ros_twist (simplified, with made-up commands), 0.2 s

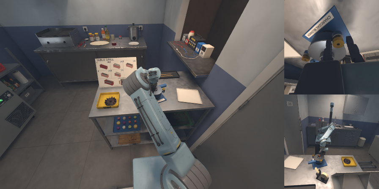R 644 29 983, 0 0 -100, 10 99 0, 34. Base. Head -6 44. Camera 21 176 1582, 71 -7 -70, -10 -100 0

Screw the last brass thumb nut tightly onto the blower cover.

twist: {linear: {x: 0.031, y: 0.004, z: 0.001}, angular: {x: 0.00, y: 0.00, z: 2.09}}
gripper: {position: 0.034}
cmd_vel: {linear: {x: 0.000, y: 0.000}, angular: {z: 0.00}}
head: {pan: 0.00, tilt: 0.00}
